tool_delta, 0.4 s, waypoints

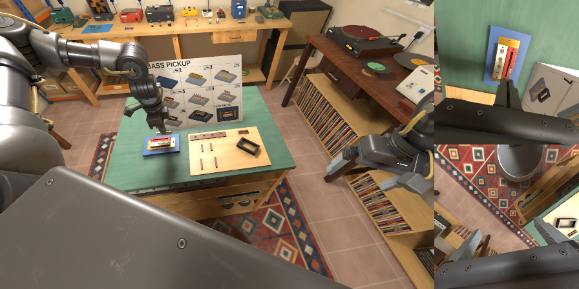R 343 359 161, 0 100 0, -94 0 35, 110. L -225 504 436, 0 100 0, -15 0 99, 3. Base. Head 21 54. Camera 595, 0 81 59, 100 0 0

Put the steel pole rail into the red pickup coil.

R499500501 L526500517500501500497 B500500500 E499500
